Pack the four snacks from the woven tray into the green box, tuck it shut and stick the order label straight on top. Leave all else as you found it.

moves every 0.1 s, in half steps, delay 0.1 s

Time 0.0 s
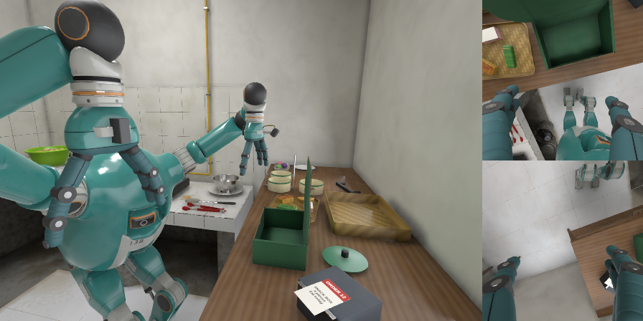C513 R454535330501600500550499586126t500425646i512574647m488574647e388512335 L511547444501600500449500414126t500575645i512426647m488426647e504513515

hold
R500496500 L500496500
R499488502e499488502 L500488500e508504496
R499476502e498476503 L497476500e513502492
R499464502e496464505 L499466502e510492493
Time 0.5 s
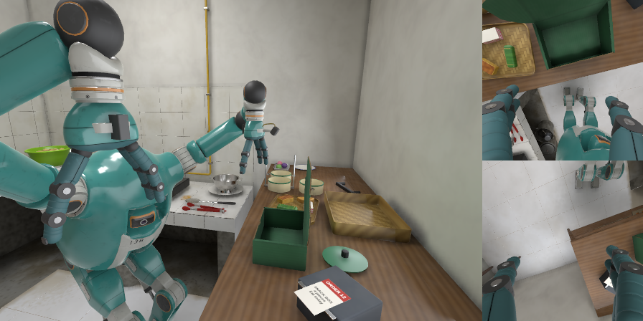C513 R454532330501600500550499586126t500425646i512574647m488574647e388509335 L511544444501600500449500414126t500575645i512426647m488426647e506514514

R500456500e500460507 L499456502e507482490
R500448500498500499500e501456508 L500448500498500499500e506476489
R500450500e501456508 L500450500e503472490
R498456499e500458507 L500456500e500470493
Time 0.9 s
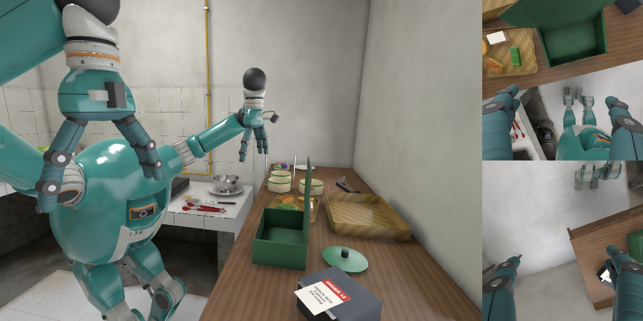C513 R454522330502600500550500586126t500425646i512574647m488574647e388500337 L510534445501600499449500414126t500575645i512426647m488426647e507509512

R498460499e501460506 L500458500501500498500e500470493
R500456500e501460506 L500458500e500468493
R499454502e501456506 L498456499e498464496
R499454502e498456506 L500454500e497460498
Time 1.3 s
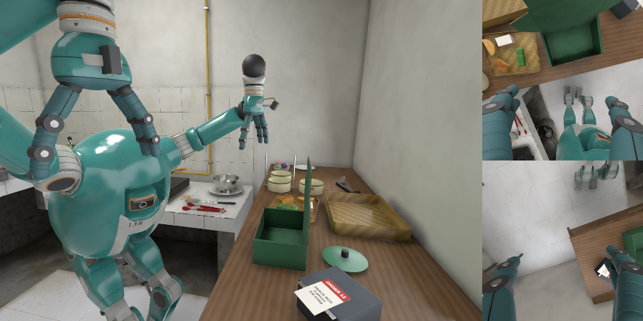C513 R453512330501600499550500586126t500425646i512574647m488574647e388491338 L510524445502600499449500414126t500575645i512426647m488426647e507502511

R499454502e498456506 L499454502e496458499
R499454502e498454506 L497454500e493456500
R499454502498500499500e498454506 L498454499498500499500e492454501
R498454499e498456506 L500454500e492456501
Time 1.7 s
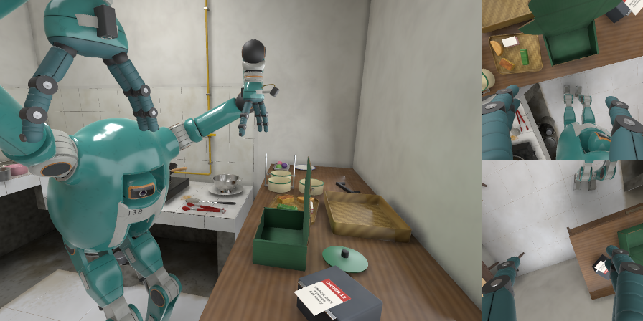C513 R453502330502600499550500586126t500425646i512574647m488574647e388481340 L510514445502600499449500414126t500575645i512426647m488426647e505492510

R498452499e498454509 L499452502e490456500
R499454502e498454509 L499454502e487454500
R499458502e498456509 L500458500e487454500
R500454500e499452512 L500456500e486454499
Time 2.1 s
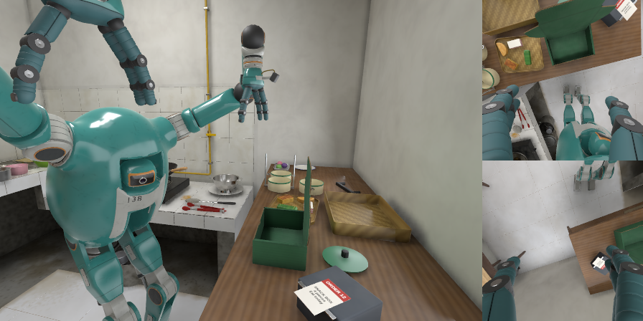C513 R453492331502600499550500586126t500425646i512574647m488574647e388471342 L510504445502600499449500414126t500575645i512426647m488426647e503482511

R500454500e500450517 L500454500e481454498
R501464498e501454518 L501462498e478456499
R502478497502500501500e500460520 L504476498e477460500
R505490496e505476516 L505490496502500501500e481474498
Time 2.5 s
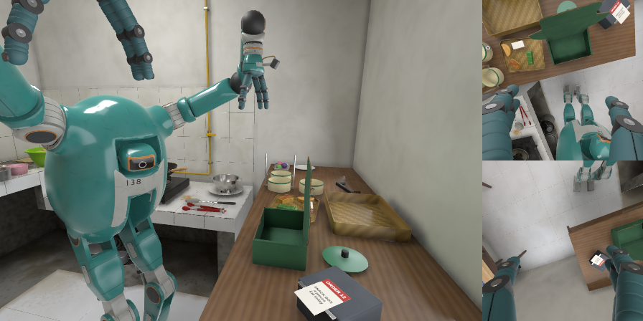C513 R453483330502600499550500586126t500425646i512574647m488574647e388461346 L510496445502600499449500414126t500575645i512426647m488426647e498473510

R508504496502500501500 L505504496503500502500
R508510496500500503500 L505510496
R502504497
hold
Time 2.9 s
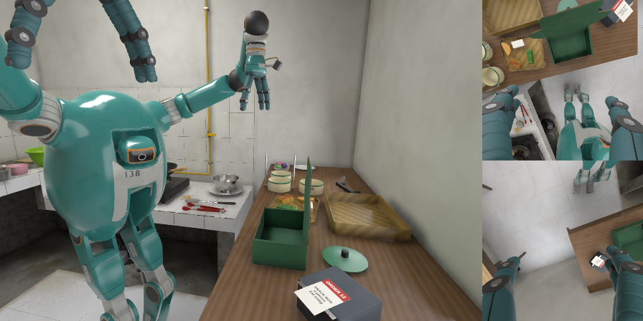C513 R455486329500600500550500586126t500425646i512574647m488574647e390461347 L511498444500600501449501414126t500575645i512426647m488426647e498473509

L495490504498500499500
hold
L500498500 E512498
E538493
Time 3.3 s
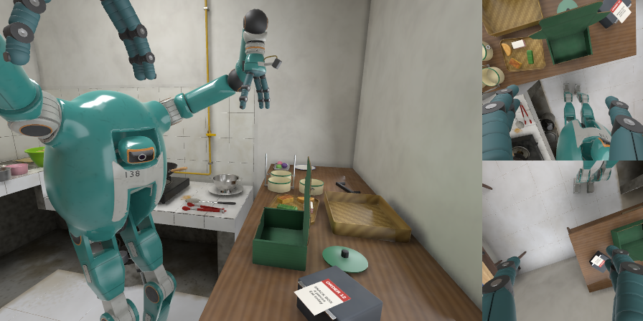C513 R454485330500600500550500586126t500425646i512574647m488574647e390461347 L511497444501600500449500414126t500575645i512426647m488426647e497472510

E566489
E583486
R499496501 E576487
E550491
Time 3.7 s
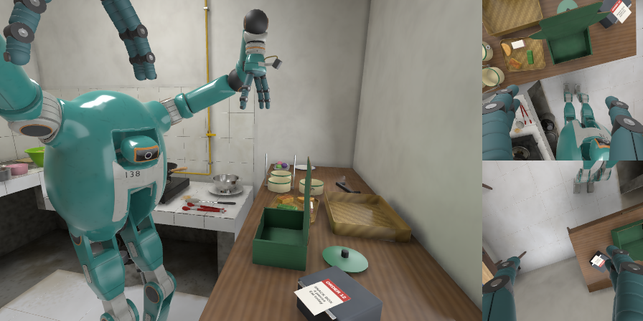C513 R454485330500600500550500586126t500425646i512574647m488574647e390461347 L511497444501600500449500414126t500575645i512426647m488426647e497472510

hold
hold
hold
hold
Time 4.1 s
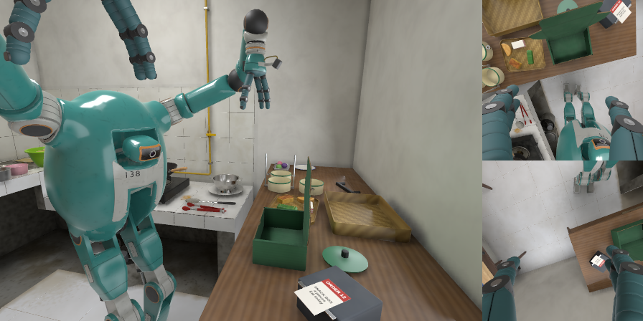C513 R454485330500600500550500586126t500425646i512574647m488574647e390461347 L511497444501600500449500414126t500575645i512426647m488426647e497472510

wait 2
B501500502
B509497512
B521492529
B534488547
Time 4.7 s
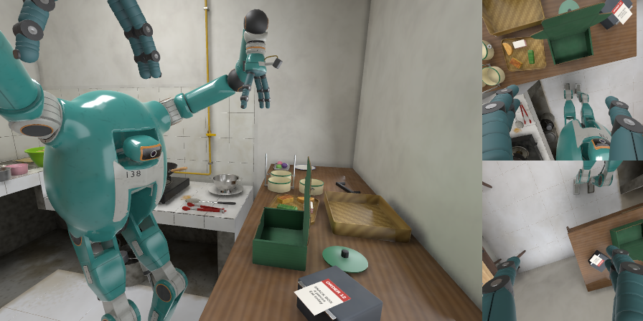C513 R458484330501600500548500587126t500425646i512574647m488574647e392461346 L512496446501600500451500413126t500575645i512426647m488426647e498472510

B542486557
B544486558
B539488551
B528491538
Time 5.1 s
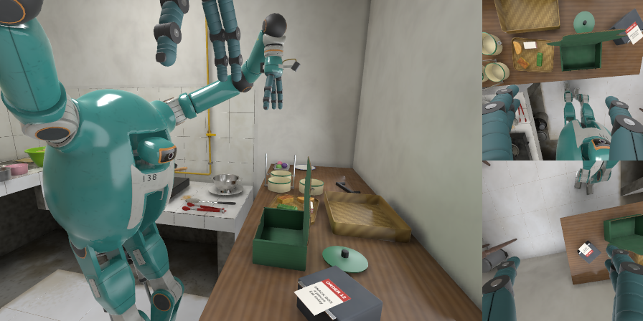C513 R497485329500600500532500595126t500425646i512574647m488574647e429461334 L529497453501600500468500405126t500575645i512426647m488426647e502472515

B513496519
hold
hold
hold
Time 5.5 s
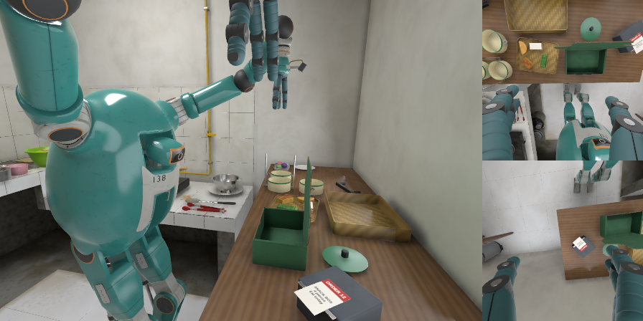C513 R502484331501600500529500596126t500425646i512574647m488574647e436460333 L530496456501600500471500404126t500575645i512426647m488426647e502472516

hold
hold
hold
hold
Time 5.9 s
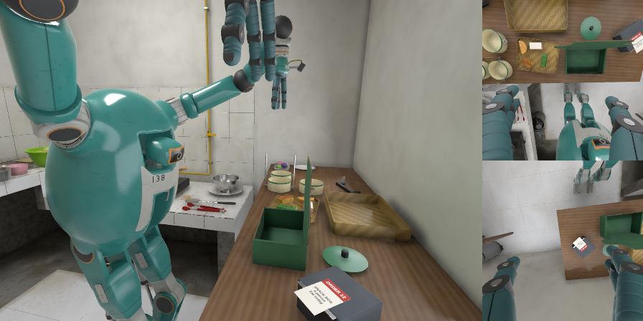C513 R503485331500600500529500596126t500425646i512574647m488574647e436461333 L531497456501600500471500404126t500575645i512426647m488426647e502472516

hold
hold
E501500
E515500
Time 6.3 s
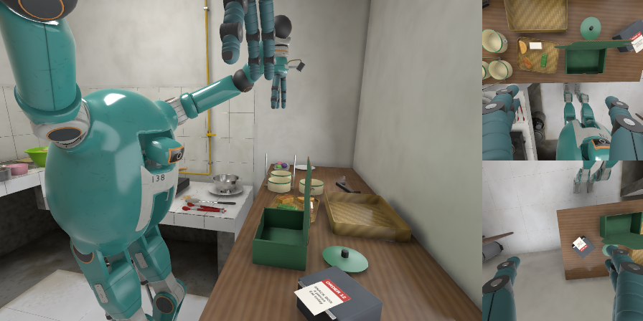C513 R503484331501600500529500596126t500425646i512574647m488574647e436460333 L531497456501600500471500404126t500575645i512426647m488426647e502472516

E541500
E569500
E583500
E576500
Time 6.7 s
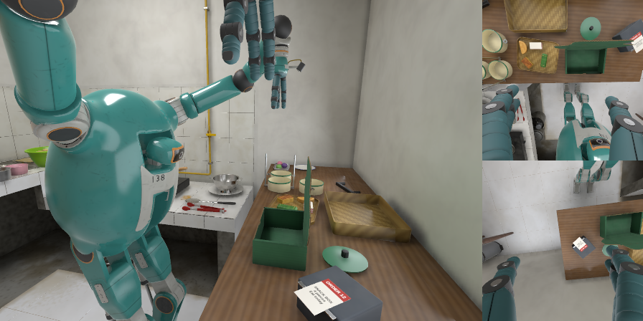C513 R502484331501600500529500596126t500425646i512574647m488574647e436460333 L531497456501600500471500404126t500575645i512426647m488426647e502472516

E550500
hold
hold
hold
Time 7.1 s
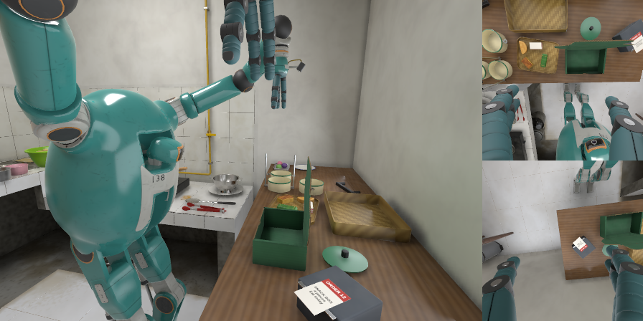C513 R502484331501600500529500596126t500425646i512574647m488574647e436460333 L531497456501600500471500404126t500575645i512426647m488426647e502472516

hold
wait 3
R502502504502498500500
R509510511506494499500
R518520520511488495500
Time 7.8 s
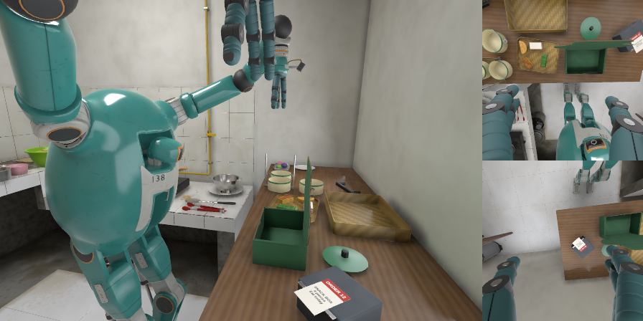C513 R503485332501600502527498596126t500425646i512574647m488574647e436461333 L531496456501600500471500404126t500575645i512426647m488426647e502472516

R525530533515482493500
R531538546521478492500
R536546558529474491500e511526491
R539550570535470488500e511528489
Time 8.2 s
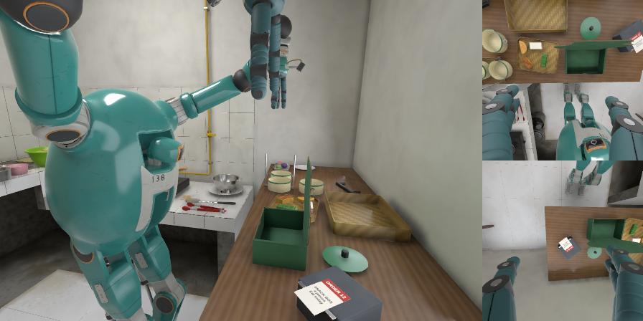C513 R509492340504599514514485598126t500425646i512574647m488574647e438464331 L531497456501600500471500404126t500575645i512426647m488426647e502472516

R540550581540468484500e509534487
R539548593546470481500e512542483
R536542600554472480500e510548481
R533536604561476478500e510554481
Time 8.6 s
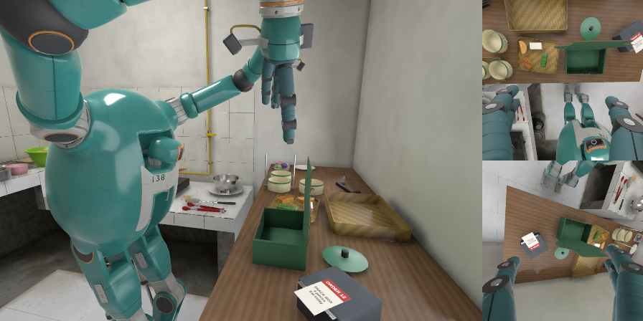C513 R518503362509586550485451586126t500425646i512574647m488574647e441474328 L531496456501600500471500404126t500575645i512426647m488426647e502472516

R533524604565482477500e508556481
R532508600569490475500e504562478
R531504588571498477500e502568478
R533492570573508477500e496570477
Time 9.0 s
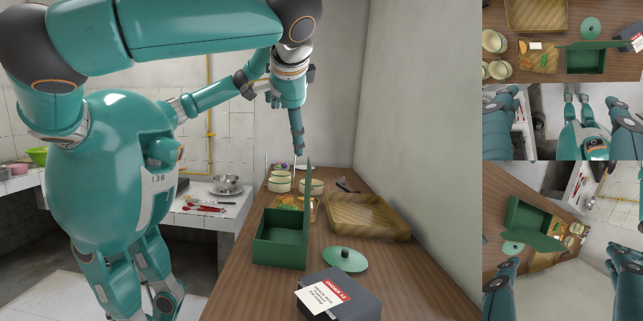C513 R525505384515550585468421552126t500425646i512574647m488574647e443487324 L531497456501600500471500404126t500575645i512426647m488426647e502472516

R539486550572518481500e492572479
R544488525570530487500e488574479
R551482497564540489500e480568478
R554466467552548483500e470552477
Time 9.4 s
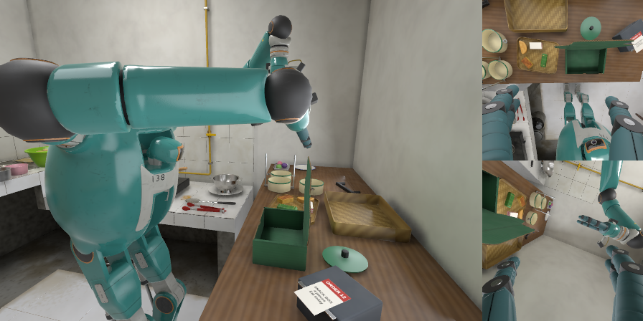C513 R533501391532507594465408518126t500425646i512574647m488574647e442498321 L531497456501600500471500404126t500575645i512426647m488426647e502472516

R552466443538556484500e466538476
R546472428525558489500e462528476
R538490422515558495500e462524478
R530514423508556505500e462522480
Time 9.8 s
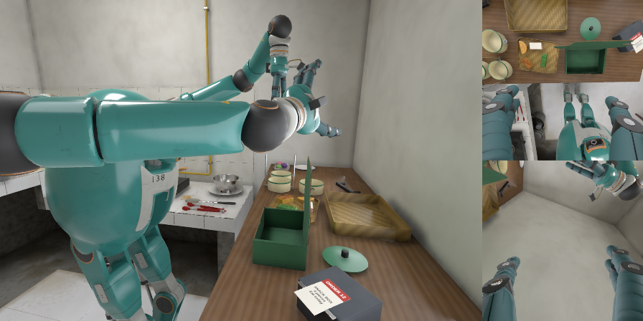C513 R545494376569480569462408511126t500425646i512574647m488574647e433508315 L531497456501600500471500404126t500575645i512426647m488426647e502472516

R520532428501550514500e462518482
R509550437494542523500e463516484
R497564447489534527500
R486574458485526531500e467514489
